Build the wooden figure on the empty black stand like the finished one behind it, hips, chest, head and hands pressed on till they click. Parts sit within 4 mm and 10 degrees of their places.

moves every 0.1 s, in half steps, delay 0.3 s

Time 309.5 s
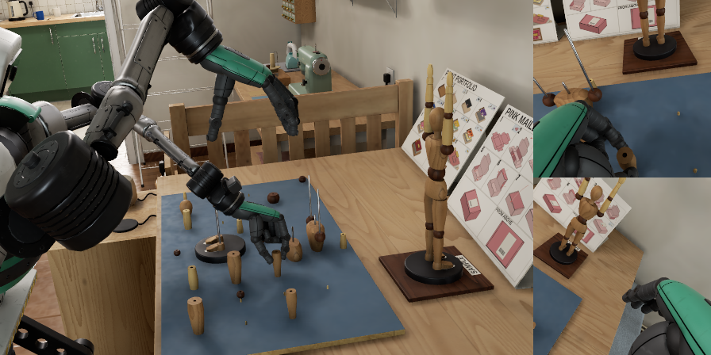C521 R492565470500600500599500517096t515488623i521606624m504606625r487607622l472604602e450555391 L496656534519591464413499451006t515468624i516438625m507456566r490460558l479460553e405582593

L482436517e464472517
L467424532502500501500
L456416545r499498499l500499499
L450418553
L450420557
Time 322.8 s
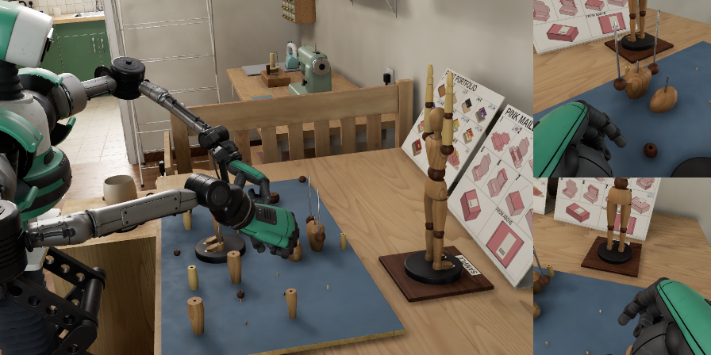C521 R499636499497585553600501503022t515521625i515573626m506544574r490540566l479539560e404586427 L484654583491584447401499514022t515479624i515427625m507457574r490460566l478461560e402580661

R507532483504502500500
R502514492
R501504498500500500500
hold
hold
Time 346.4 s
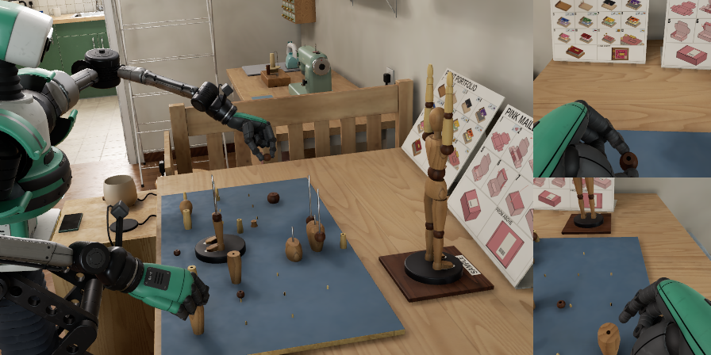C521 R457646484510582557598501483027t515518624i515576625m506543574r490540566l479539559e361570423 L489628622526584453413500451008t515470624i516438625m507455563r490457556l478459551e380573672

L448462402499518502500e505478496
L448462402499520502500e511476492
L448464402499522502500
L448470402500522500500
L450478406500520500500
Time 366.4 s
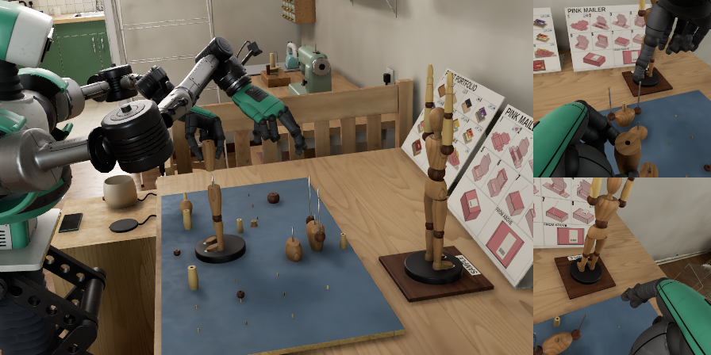C521 R501598554514597519577501436096t515488623i524606624m506607625r490540566l479539559e446569481 L462609572509582443401499483011t515471624i515434625m506455563r489457556l478458551e390584668

hold
hold
hold
L499500497
hold
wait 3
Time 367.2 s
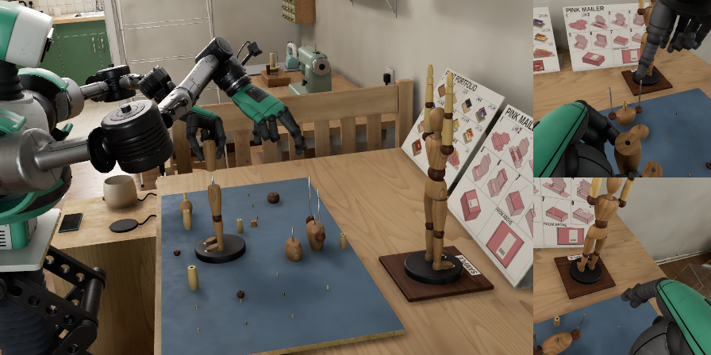C521 R501598554514597519577501436096t515488623i524606624m506607625r490540566l479539559e446569481 L462609572509582443401499483011t515471624i515434625m506455563r489457556l478458551e390584669

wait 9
L497504501501500498500
L497510501503500495500
L497516501
L498516499
L498518499
L500524500
L500540500
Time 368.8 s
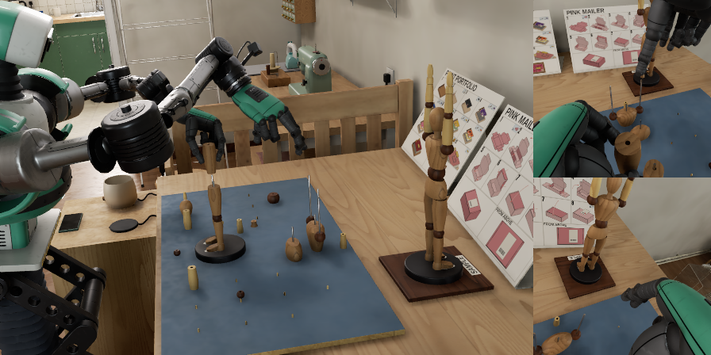C521 R501598554514597519577501436096t515488623i524606624m506607625r490540566l479539559e446569481 L461612572511582444401502483011t515471624i515434625m506455563r489457556l478458551e389585669

L500558500
L498570499
L499570502
L499556502
L500538500t500491498i502510498e497508501
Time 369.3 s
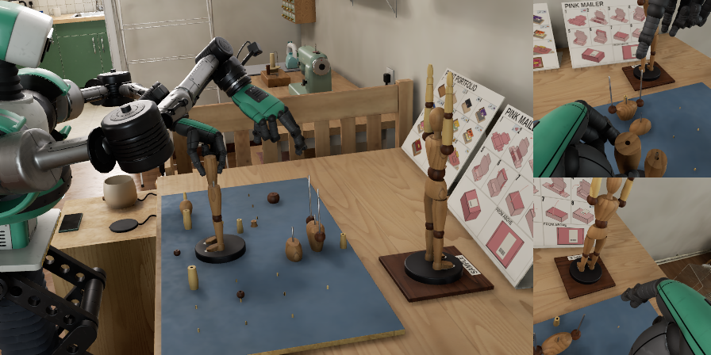C521 R501598554514597519577501436096t515488623i524606624m506607625r490540566l479539559e446569481 L461622572511582444401502484011t515471624i515434625m506455563r489457556l478458551e388590669

L498518499t500497499i501503499
Lt500501500i500499500
Lt500501500
Lt500502500i499498500
Lt500503500i500498500
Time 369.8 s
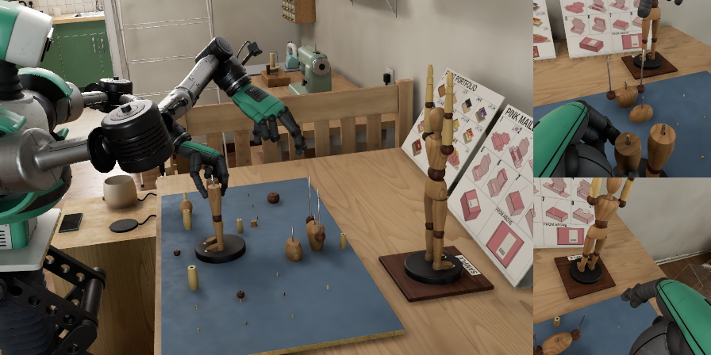C521 R501598554514597519577501436096t515488623i524606624m506607625r490540566l479539559e446568481 L461632572511582444401502483012t515471624i516433625m506455563r489457556l478458551e387593669

Lt500506500i500495500m500501502r500501501l500501501
Li500497500m500501505r500501502l501503503
Lm500500506r500502506l500501503
Lm500500506r500501504l501501506
Lt500501500m500500506r500501507l501501504
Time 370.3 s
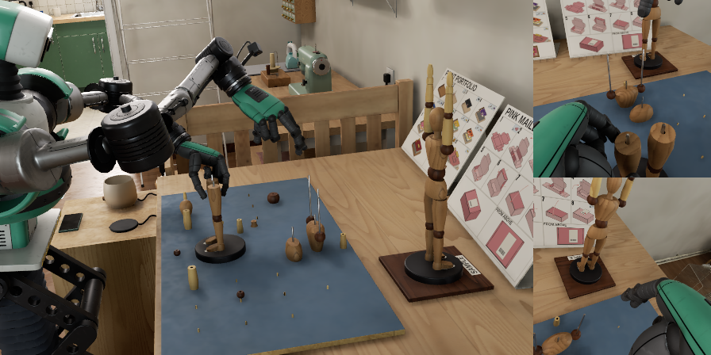C521 R501598554514597519577501436096t515488623i524606624m506607625r490540566l479539559e446568481 L461632572511582444401502483020t515477624i515428626m506455565r490458557l478459552e387593669

Lm500501504l501500502
Lm500501504r500501504l500500502
Lm500500502l500500502
hold
Lr500500501
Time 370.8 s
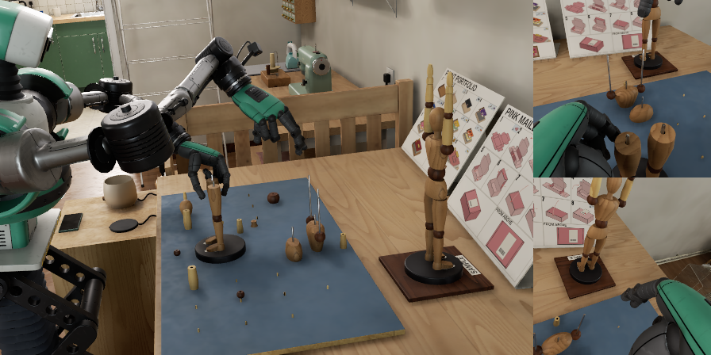C521 R501598554514597519577501436096t515488623i524606624m506607625r490540566l479539559e446568481 L461632572511582444401502483021t515479624i515428626m506457574r490460565l478460558e387593669

Ll501500501
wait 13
R500508500500502500500t500506501i500495501m500498500 L498496508
R499520502500506500500t500509501i500492501m500493500 L496492520
R500540504500514500500t500509501i500492501m500488500e502500510 L496488534
R499556506501522498500t500506500i500494500m500495500e504504518 L494488542t500503500i500497500
R501574507501528498500i500496500m500495500e507516526 L498492551502500501500t500507500i500493500
R500588509500532500500t500505501i500498500m500499500r500500499e506518535 L504498556505500503500i500493500
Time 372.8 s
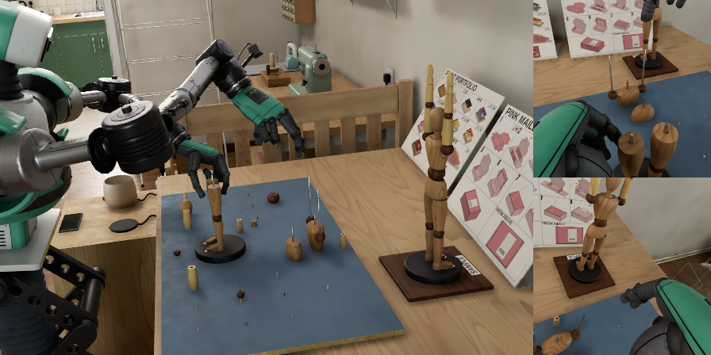C521 R501600554515597518575501434091t515495624i523599625m506602625r490540566l479539559e447569482 L461631574511582444401502483022t515479624i515428626m507456574r490460566l479461559e384592671

R502594510500534500500t500501500i500499500m500497500r499500500e506516544 L522508570507500504500t500505500
R502594510500534500500e506530544 L536522582510500503500
R500596509500534500500 L546534588512500504500
R502596510500534500500 L554538587512500504500
R502596510500534500500r501500500 L554542585512500502500
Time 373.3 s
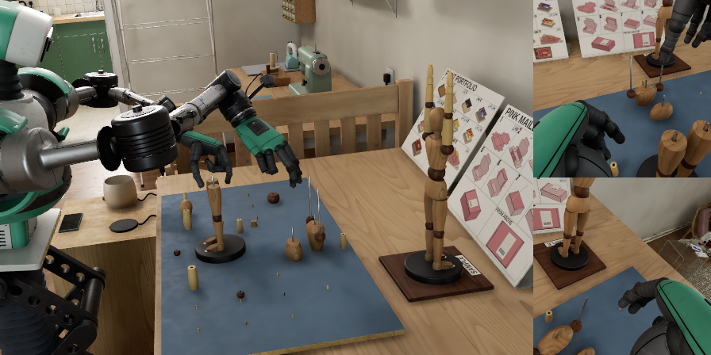C521 R501621556520597514555501417079t515501625i523595625m506595625r490540566l479539559e448574491 L463631589510584447401501483032t515485624i515421626m506456574r490460566l479461559e375588674

R500592509500532500500 L555544584512500502500
R501582507500530500500 L554544583512500502500
R501568507501526498500 L555544584511500501500
R500548504501518498500 L553544584511500501500
R499530502500510500500 L549544582510500503500e528504490
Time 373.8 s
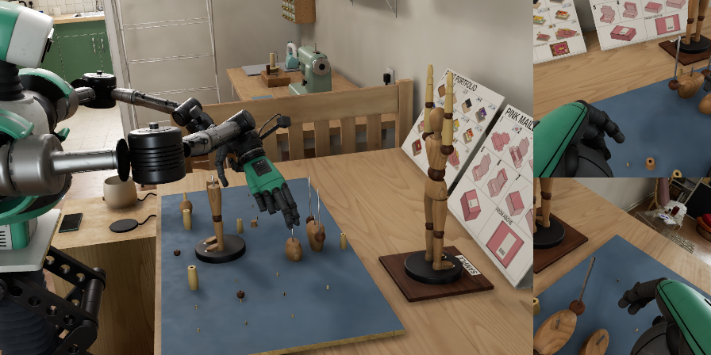C521 R502645558522597508529501404080t515500624i523594625m506595625r490540566l479539559e448587504 L477642611507589456401500484033t515486624i515421626m506456574r490460566l479461559e377590673

R500514500500504500500 L543538577510498503500
L535530566509498500500
L523524546
L514514530504500500500
L506506514
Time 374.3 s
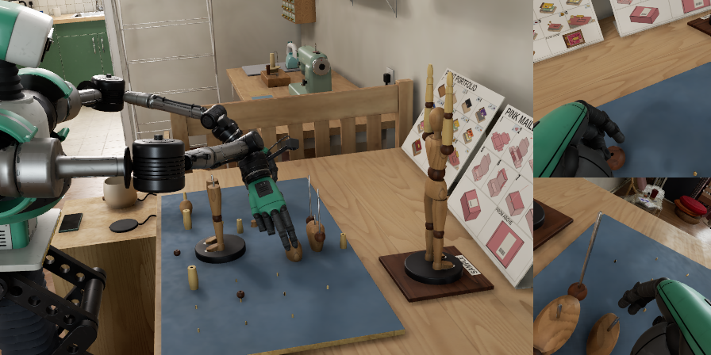C521 R502654559524597505517501401080t515500624i523594625m506595625r490540566l479539559e447591508 L489652632505593463401499484033t515486624i515421626m506456574r490460566l479461559e383592671

hold
hold
hold
R506504497
R513512493
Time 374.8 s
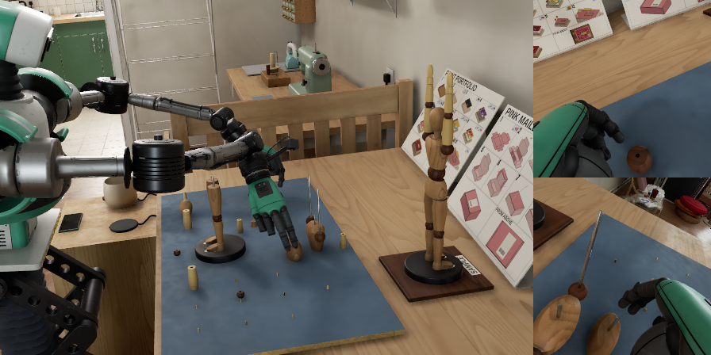C521 R502654559524597505517501402080t515500624i523594625m506595625r490540566l479539559e447591508 L492655637505594466401499484033t515486624i515421626m506456574r490460566l479461559e384593670

R516526491498500499500
R514536491t500504500i500497500m500497500
R507534495t500505500i500498500m500498500
R503522499t500517501i500492501m500492500r500501498l500500499
R500510500t500502500i500499500m500499500r499500500l500500501
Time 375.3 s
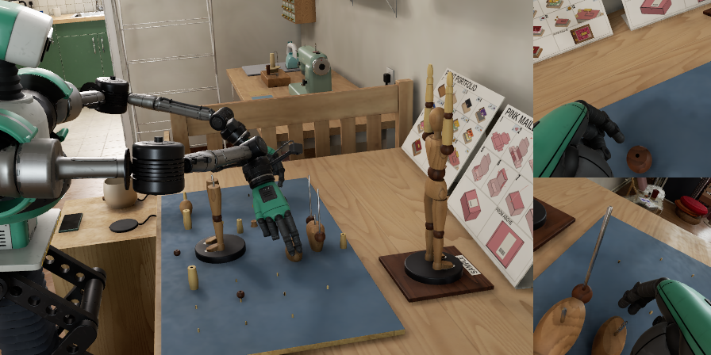C521 R505659557524597504517500401079t515500624i523594625m506594625r490540566l479539559e446593510 L492655637505594466401499484033t515486624i515421626m506456574r490460566l479461559e384593670

Rt500498500i500499500m500498500l500500501
Rt500493499r500500501
Rt500501500i500499500m501497500
R498500499t500505500i500496500m501495500
Rt500506500m500495500
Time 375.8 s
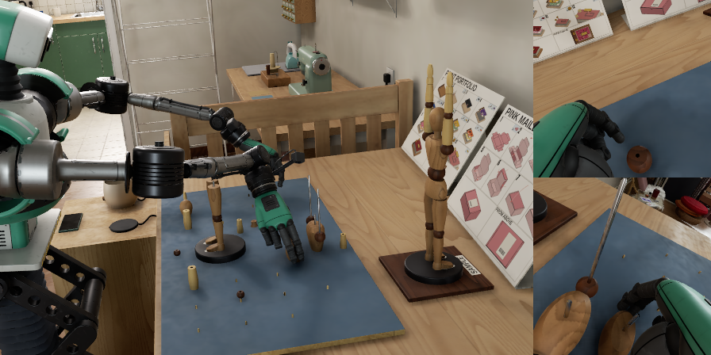C521 R505662557524597504517500401070t515505624i523590626m506590625r490540566l478539560e446594510 L492655637505594466401499484033t515486624i515421626m506456574r490460566l479461559e384593670

Rt500505500i500496500m500495500
Rt500504500i500496500m500495500
Rt499500500i500496500m500499500
Rt500499500i500496500
Rt500509500m500496499l501500499
Rt502527496i499489499m500487497r500500497l501500497
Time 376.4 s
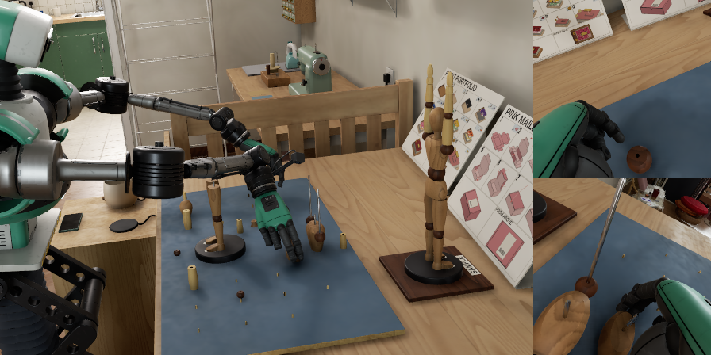C521 R505662557524597504517500401060t515509624i523584626m506584625r490540566l478539560e446594510 L492655637505594466401499484033t515486624i515421626m506456574r490460566l479461559e384593670

Rt503543489i499481498m499480495
Rt504546486i498478496m499478494r500500497
Rt504546486i498476496m499475494r500500497l500500497
Rt504545485i498474495m500475493
Rr500500497
Rr500500497l501501498
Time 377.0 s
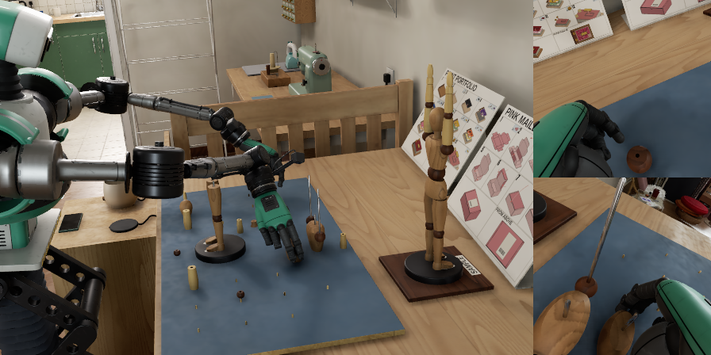C521 R505662557524597505517500401054t515514624i524583625m505583625r490540563l479539557e446594510 L492655637505594466401499484033t515486624i515421626m506456574r490460566l479461559e384593670

hold
Rr500501497l500501498
R500498500
R500490500
R500480500r499501498l500501498
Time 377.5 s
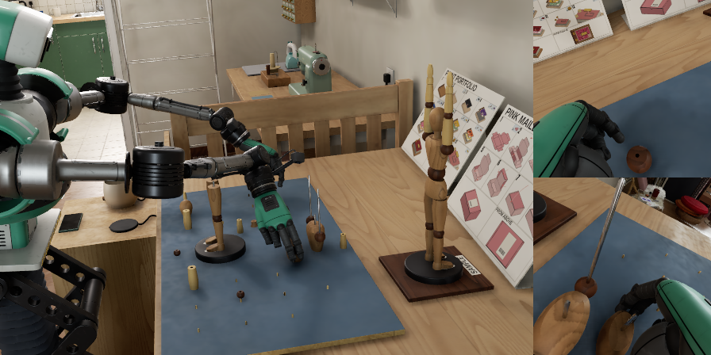C521 R505662557524597505517500401054t516514625i524583625m506582625r491540559l479540553e446594510 L492655637505594466401499484033t515486624i515421626m506456574r490460566l479461559e384593670

R496466503
R490452506
R477436513r500502499
R464424517
R450414521e505446491
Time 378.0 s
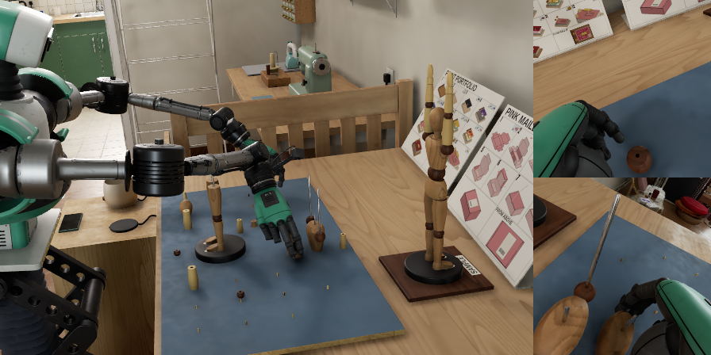C521 R504657557524597504517500402054t516513625i524582625m506582625r490542556l478541551e447591509 L492655637505594466401499484033t515486624i515421626m506456574r490460566l479461559e384593670

R443412522501498503500e503426495
R439412522e496410498
R436414518499496502500e489400503
R433414516499496502500e481396501
R427416514499496502500e472396501
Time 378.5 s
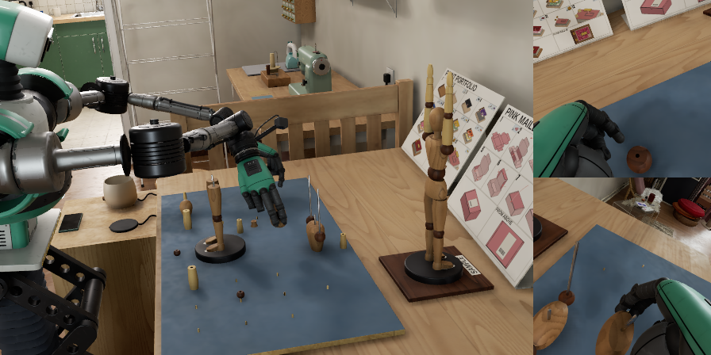C521 R494637562524597505518501402054t516513625i524582625m506582625r490543556l478542551e447576507 L492655637505594466401499484033t515486624i515421626m506456574r490460566l479461559e384593670

R424422512e463396505
R419430512e459404510
R422452511501502503500e466432509
R429474510501504503500e474456511
R448490509501506503500e480472512
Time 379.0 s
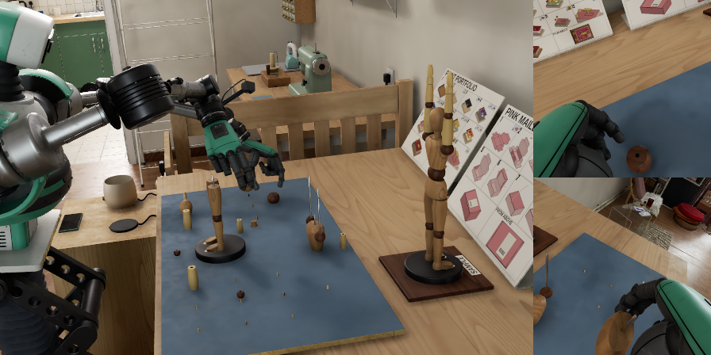C521 R476617565524597505521500402054t516513625i524582625m506582625r490543556l478542551e440551508 L492655637505594466401499484033t515486624i515421626m506456574r490460566l479461559e384592670

R468498506500506500500e485480512
R485502503e493492510
Re496496507
hold
R498500499
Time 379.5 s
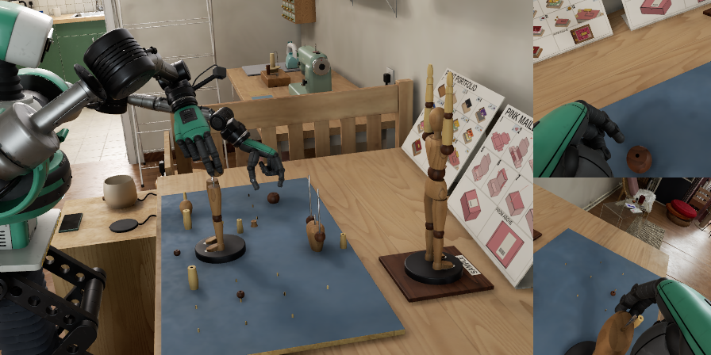C521 R462613567524597505518500402054t516513625i524582625m506582625r490543556l478542551e436544511 L492655637505594466401499484033t515486624i515421626m506456574r490460566l479461559e384593670

hold
R500500500
R497504501500498500500
R495512502498494499500
R492516503498492499500
